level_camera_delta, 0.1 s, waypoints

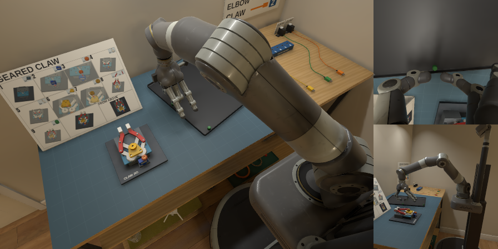R -86 628 611, 4 100 -6, 59 -7 -81, 19, tips 0 -22 158, 30 125 157, 0 20 160, -30 125 157. Base. Camera 1474, -3 80 60, 100 4 0

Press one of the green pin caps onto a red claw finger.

R500501500500498501501t500500500m500500500 B500500500
